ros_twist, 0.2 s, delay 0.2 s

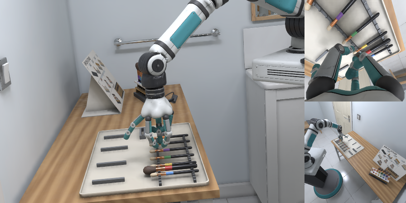R 246 630 89, -1 1 -100, -68 73 2, 22, tips 0 -16 147, -20 7 93, 12 17 146, -12 16 147, -110 -36 130. Base. Camera -679 1520 571, 70 -66 -26, -70 -71 -10

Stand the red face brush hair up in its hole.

twist: {linear: {x: -0.076, y: 0.044, z: -0.051}, angular: {x: -0.05, y: 0.02, z: 0.07}}
gripper: {position: 0.022}
thumb: {thumb_x: 0.000, thumb_y: 0.000, thumb_z: 0.000}
index: {index_x: 0.000, index_y: 0.000, index_z: 0.000}
middle: {middle_x: 0.000, middle_y: 0.000, middle_z: 0.000}
ring: {ring_x: 0.000, ring_y: 0.000, ring_z: 0.000}
little: {little_x: 0.000, little_y: 0.000, little_z: 0.000}
cmd_vel: {linear: {x: 0.000, y: 0.000}, angular: {z: 0.00}}
